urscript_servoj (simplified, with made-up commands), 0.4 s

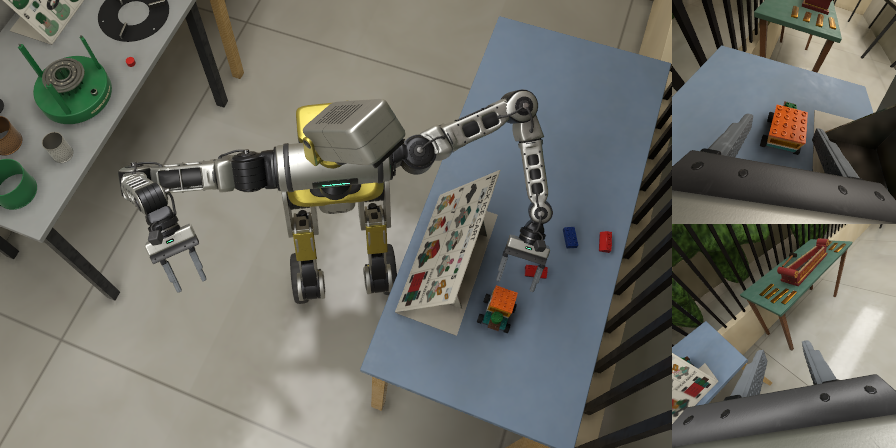R joints 136 95 -85 120 -75 81 12, 374 -356 490, 77 28 -57, 34 -94 0, 50. L joints 72 114 -105 108 -21 26 -90, 341 474 150, 73 -34 -59, -42 -91 1, 84. Torso joints 389. Base. Camera 924 -5 1914, -42 0 -91, 9 100 -4
right: servoj([2.3811, 1.6546, -1.4849, 2.0977, -1.3172, 1.4126, 0.2144])
right: rq_move(139)
left: servoj([1.2574, 1.9884, -1.8377, 1.8906, -0.3635, 0.4514, -1.5656])
left: rq_move(61)
set_torso([0.389])
set_base([0.000, 0.000, 0.0000])

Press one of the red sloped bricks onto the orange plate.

left: servoj([1.2982, 2.0800, -1.9437, 1.7523, -0.3160, 0.5479, -1.6490])
set_base([0.000, 0.000, 0.0002])
